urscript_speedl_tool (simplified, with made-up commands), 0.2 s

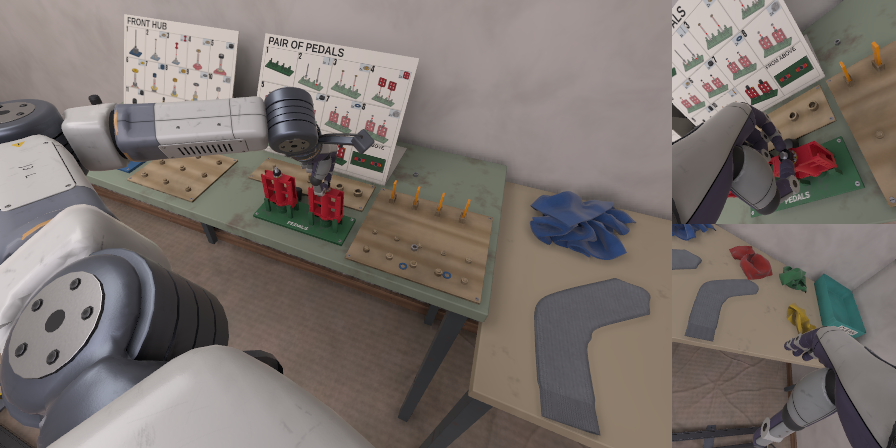R 575 280 -151, 0 100 0, 74 0 68, 96, tips 15 -12 123, 21 106 124, 4 106 125, -13 107 122, -28 104 102. L -23 427 520, -1 100 -1, -25 -1 -97, 4, tips 19 -33 107, 18 -60 108, 6 -43 64, -10 -41 58, -21 -41 52. Base. Head 47 46. Camera 535, 0 72 70, 100 0 0

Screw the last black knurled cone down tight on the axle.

right: speedl(in_tool([0.000, 0.000, 0.000, 0.00, 0.00, 0.00]), a=5)
right: rq_move(0)
right: set_thumb([0.000, 0.000, 0.000])
right: set_index([0.000, 0.000, 0.000])
right: set_middle([0.000, 0.000, 0.000])
right: set_ring([0.000, 0.000, 0.000])
right: set_little([0.000, 0.000, 0.000])
left: speedl(in_tool([-0.001, -0.004, 0.000, 0.00, -0.01, 1.80]), a=5)
left: rq_move(255)
left: set_thumb([0.000, 0.000, 0.000])
left: set_index([0.000, 0.000, 0.000])
left: set_middle([0.000, -0.005, -0.002])
left: set_ring([0.000, 0.000, 0.000])
left: set_little([0.000, 0.000, 0.000])
set_base([0.000, 0.000, 0.00])
set_head([0.00, 0.00])
